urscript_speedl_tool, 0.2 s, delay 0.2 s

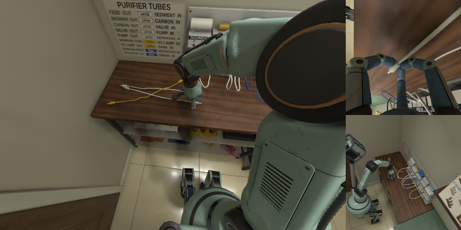R 116 516 382, 26 96 7, 6 -9 99, 8, tips 0 -26 132, 4 -2 133, -6 -3 133. Base. Head 6 60. Camera 565, 0 87 50, 100 0 0

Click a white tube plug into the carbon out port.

speedl(in_tool([-0.101, -0.035, 0.010, -0.23, -0.01, -1.18]), a=5)
rq_move(215)
set_thumb([0.000, 0.000, 0.000])
set_index([0.000, 0.000, 0.000])
set_middle([0.000, 0.000, 0.000])
set_base([0.000, 0.000, 0.00])
set_head([0.00, 0.00])
